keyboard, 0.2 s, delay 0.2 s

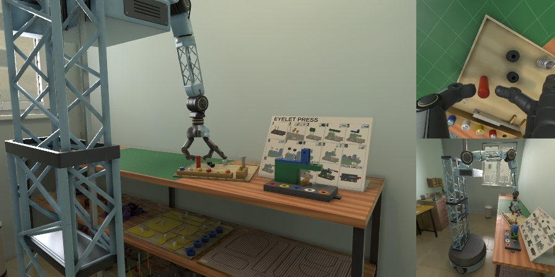R -49 280 1420, 1 100 2, 99 -1 11, 36, tips 0 -31 158, 30 123 159, 0 28 160, -30 124 157. Base. Camera 332, 0 12 99, 100 1 0

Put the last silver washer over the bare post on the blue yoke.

> a3 r16 s5 x1 thumb 0 2 0 middle 0 -1 0
